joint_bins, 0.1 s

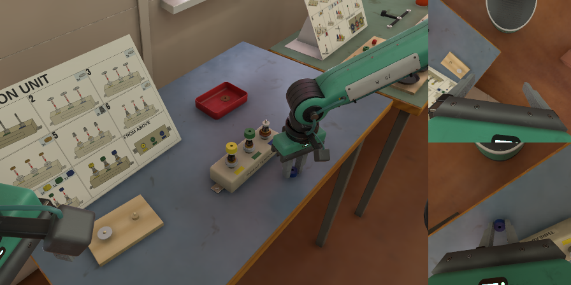R joints 40 116 -66 130 -90 60 -110, 292 -538 16, 1 -1 -100, 78 63 0, 25. L joints 115 12 -88 85 -66 99 -104, 537 -40 307, 0 0 -100, 0 100 0, 110. Torso joints 572. Base. Camera 326 34 636, 20 -70 -69, -97 -24 -3

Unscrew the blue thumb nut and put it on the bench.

128 128 128 128 128 128 128 83 128 128 128 128 128 128 128 255 128 128 128 128
